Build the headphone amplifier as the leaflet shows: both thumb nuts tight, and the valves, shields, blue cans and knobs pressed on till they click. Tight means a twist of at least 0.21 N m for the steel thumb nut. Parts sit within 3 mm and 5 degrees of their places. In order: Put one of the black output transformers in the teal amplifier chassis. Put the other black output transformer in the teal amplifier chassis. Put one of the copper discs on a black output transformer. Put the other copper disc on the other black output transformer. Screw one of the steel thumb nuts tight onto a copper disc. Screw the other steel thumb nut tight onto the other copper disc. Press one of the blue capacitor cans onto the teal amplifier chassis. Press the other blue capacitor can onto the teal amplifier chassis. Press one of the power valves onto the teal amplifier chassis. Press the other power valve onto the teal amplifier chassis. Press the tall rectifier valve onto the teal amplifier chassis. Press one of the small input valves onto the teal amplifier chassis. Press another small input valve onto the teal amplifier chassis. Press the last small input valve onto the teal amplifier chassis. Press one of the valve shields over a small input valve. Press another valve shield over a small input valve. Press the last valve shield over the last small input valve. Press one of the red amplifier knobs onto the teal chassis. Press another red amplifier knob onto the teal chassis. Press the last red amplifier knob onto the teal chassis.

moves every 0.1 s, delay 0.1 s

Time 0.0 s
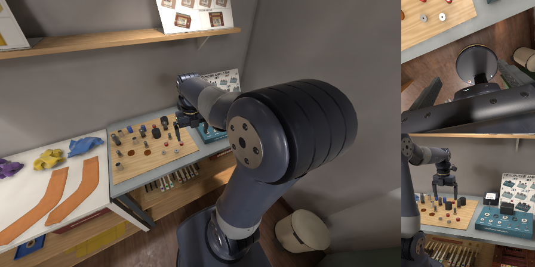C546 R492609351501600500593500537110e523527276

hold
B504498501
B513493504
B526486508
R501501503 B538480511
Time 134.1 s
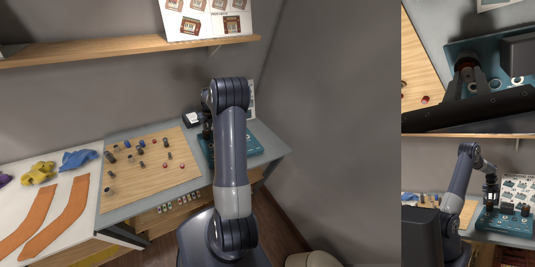C546 R511648400501600500598500520025e518547328

R500499500500555500500
R500499500501555500500
R500499499501555500500
R500499499500555500500
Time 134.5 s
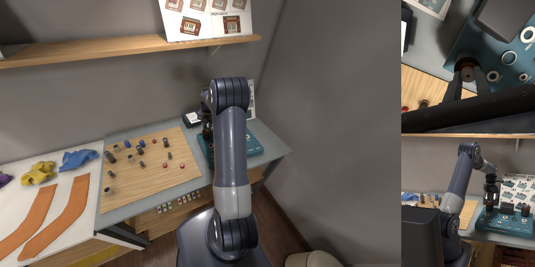C546 R511648400501600500581499442025e518547328

R500499499500554501500
R501499499501554500500
R501499499500555500500
R501499499500554501500
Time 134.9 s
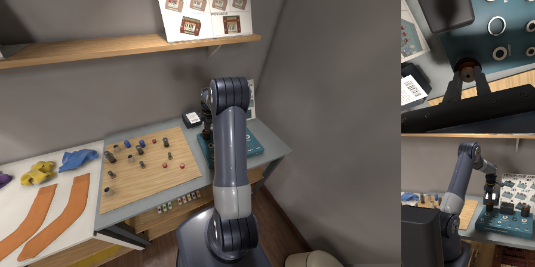C546 R511649400501600500522499402025e518547328

R501499499501554500500
R500499499500554500500
R500499499500554500500
R500499499500554500500
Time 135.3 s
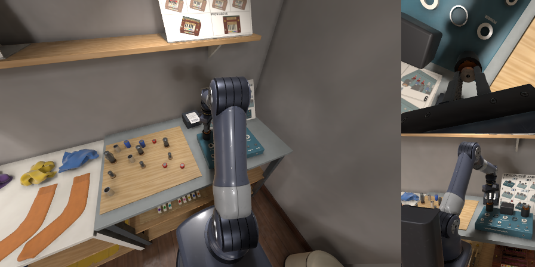C546 R511649401500600500436500423025e519547328

R501499499500543500500
R501499499500520500500
R501499499500505500500
hold
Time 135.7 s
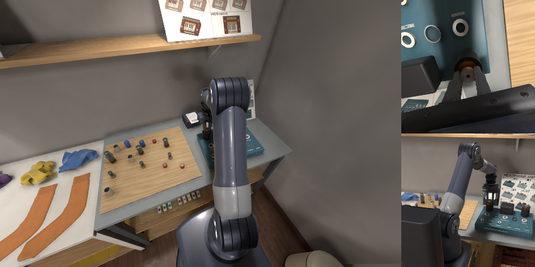C546 R511649401500600500407500463025e519547328

hold
R500499499500500500510
hold
hold
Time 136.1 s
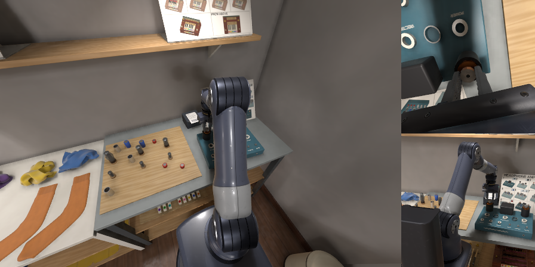C546 R511649401500600499407500463035e518547328

hold
R501500499500488500500
R501500499500466500500
R501499499500451500500
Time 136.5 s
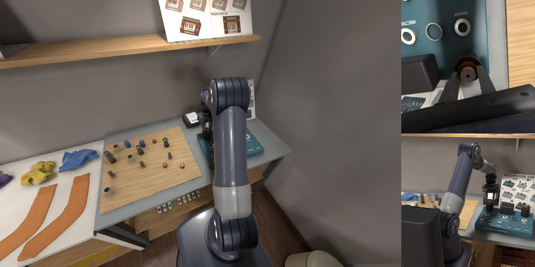C546 R511649401500600499418500442035e518547328

R500499499501446500500
R500499499501445500500
R500499499500445500500
R501499500500446500500
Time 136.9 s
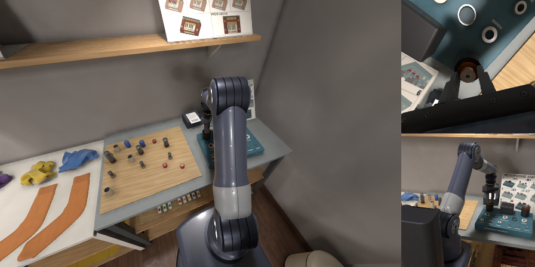C546 R511648400500600500487500401035e518547328

R501500500500446500500
R500500499500446500500
R500499499500446500500
R500499499500445500500
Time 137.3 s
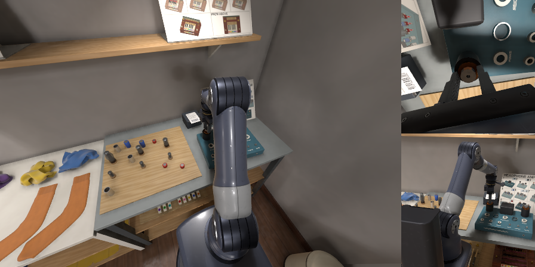C546 R511649401500600500556500417035e519547328

R501499499500446499500
R501500499500446499500
R500499499500446500500
R500499499500446500500
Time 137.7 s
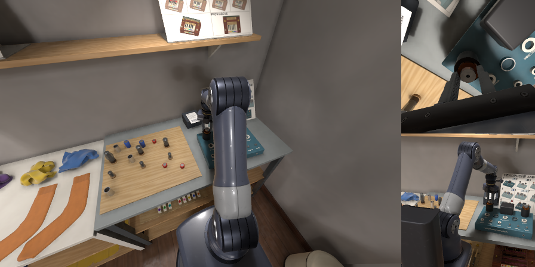C546 R511649401500600500600500495035e519547328

R501499499500446500500
R501500499500446500500
R500500500500446500500
R500499499500446500500
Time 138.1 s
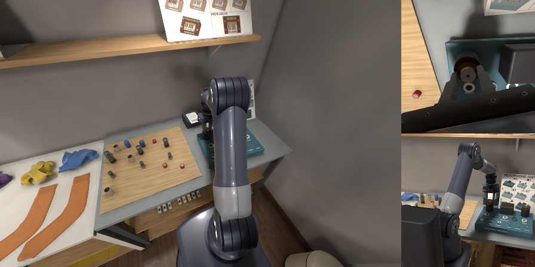C546 R511649401500600500572500570035e519547328

R500499499500446500500
R501499499500446500500
R501500499501446500500
R501500499501446500500
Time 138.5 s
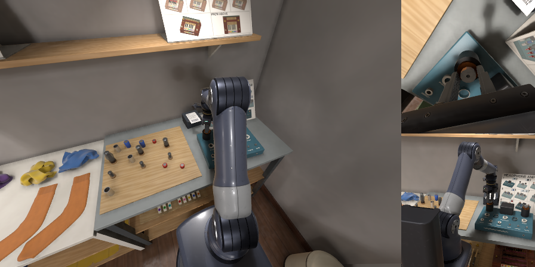C546 R511649400500600500498500600035e519547328

R500499499500446499500
R500499500500445499500
R500499500500446500500
R501499499500446500500
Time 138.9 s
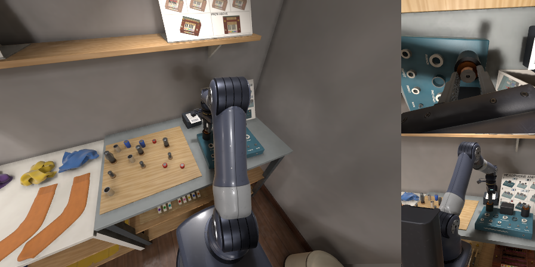C546 R511649401500600500425501566035e519547328

R501499499500446500500
R500500499500459500500
R500500499500480500500
hold
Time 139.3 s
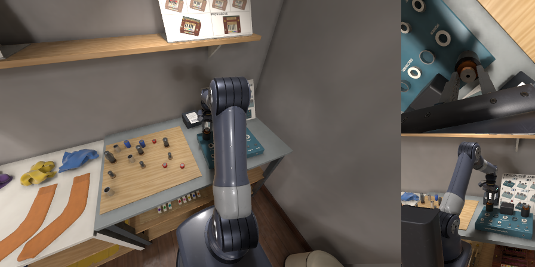C546 R511649401501600499401501514035e518547328

hold
R501499499501501500479
hold
hold
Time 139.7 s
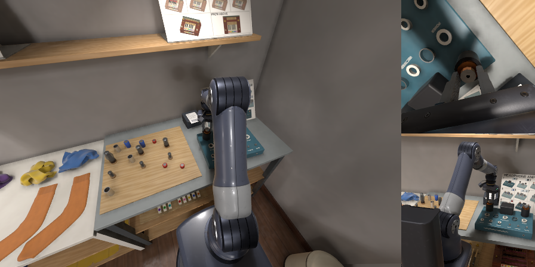C546 R511649400501600500401501514028e518547328

hold
hold
hold
R500499500500512500500
R500499500500533501500
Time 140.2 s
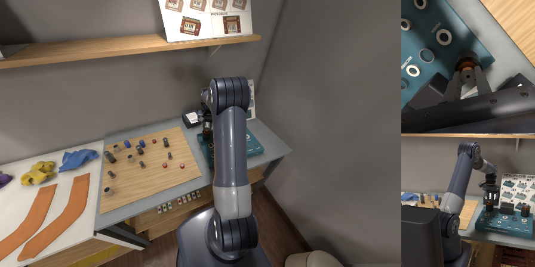C546 R511649400501600500402501521027e518547328

R500499500500548501500
R500499499500553500500
R501499499500553500500
R501499499500553500500
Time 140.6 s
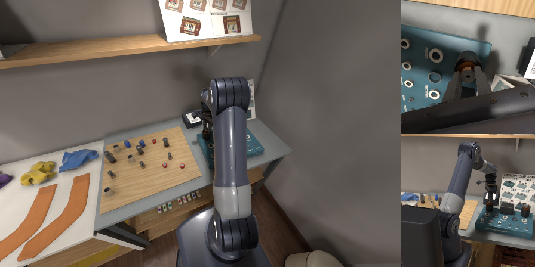C546 R511649400501600500444500583027e518547328

R501499499500553501500
R501499499500552501500
R501499499500552500500
R501499499500553500500
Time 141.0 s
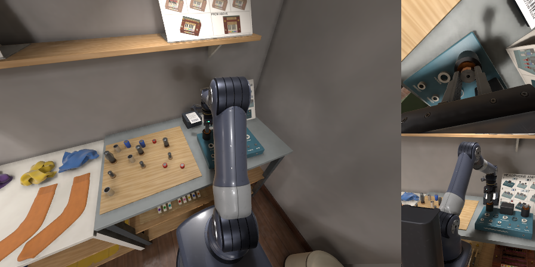C546 R511649400500600500510500599027e519547328

R501499499500553500500
R501499499500553500500
R501499499500553500500
R500499499500553500500
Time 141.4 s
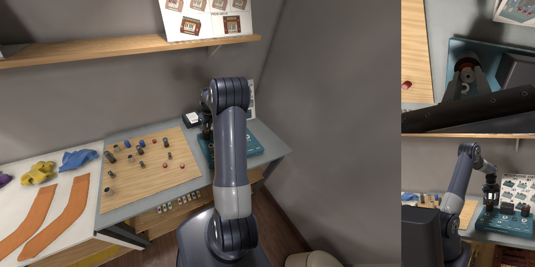C546 R511649401500600500584500554027e519547328

R500499499500553500500
R500499499500553500500
R500499499500553500500
R500499499500553500500
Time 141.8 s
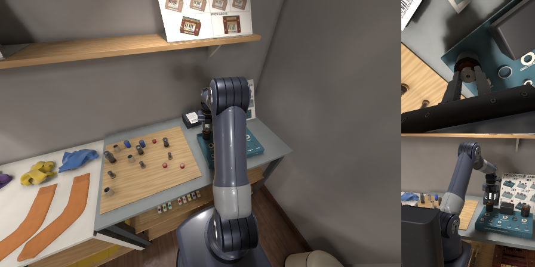C546 R511649401501600500597499477027e518547328

R500499499500553500500
R500499499500553500500
R500499499500547500500
R500499499500536500500
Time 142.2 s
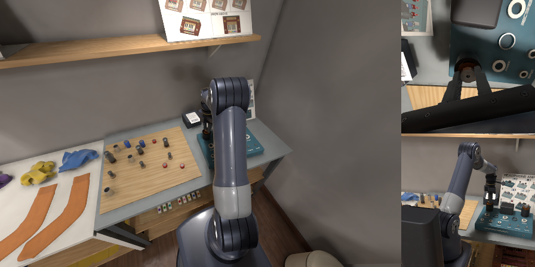C546 R511649401501600500554499416027e518547328

R500499499500529500500
R500499499500527500500
R500499499500526500500
R500499499500526500500
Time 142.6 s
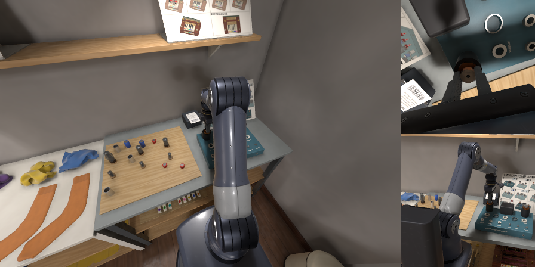C546 R511649401501600499514499401027e518547328

R500499499501526500500
R501499499501526500500
R501499499500520501500
R501499499500510501500
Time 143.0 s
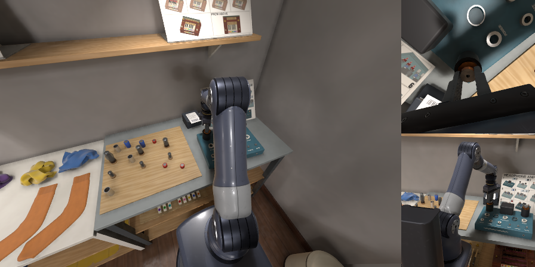C546 R511649401500600500478500402025e519547328

hold
hold
R501499499500508500500
R501499499500515500500
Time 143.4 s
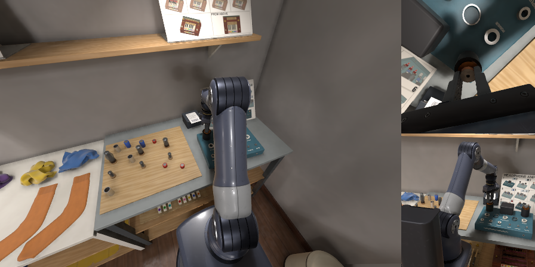C546 R511649401500600500472500404025e519547328

R501499499500517500500
R501499499500517500500
R501499499500511500500
hold
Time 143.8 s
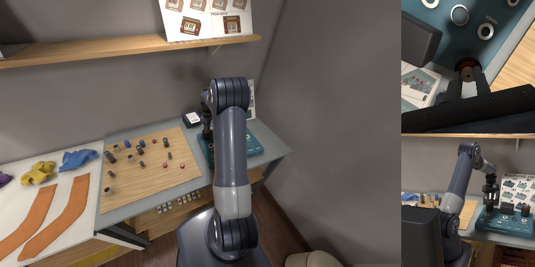C546 R511649401500600500452500412025e519547328

hold
R501499499500510500500
R501499499500517500500
R501499499500513500500
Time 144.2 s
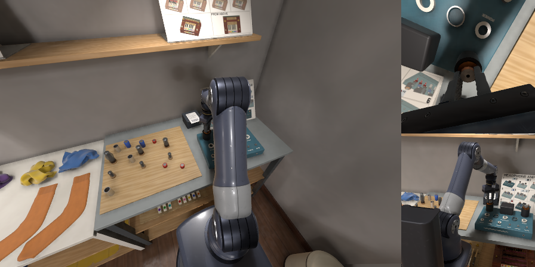C546 R511649401500600500441500419025e519547328

hold
hold
R501499499500501500513
hold
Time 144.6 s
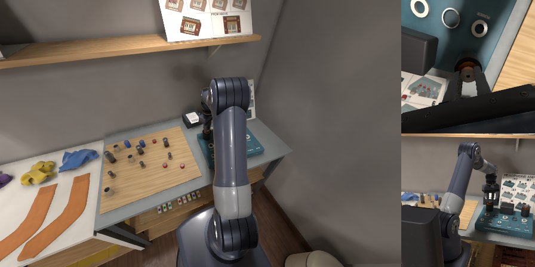C546 R511649401500600500438500421030e519547328

hold
hold
R500498499
R499489499
R496481499500498500510
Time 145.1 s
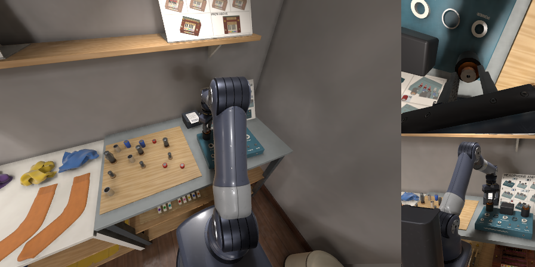C546 R511648400500600499438500422038e519547327

R484481498500492500500
R471487497500486500500
R463495496500483500500
R461502495500482500500
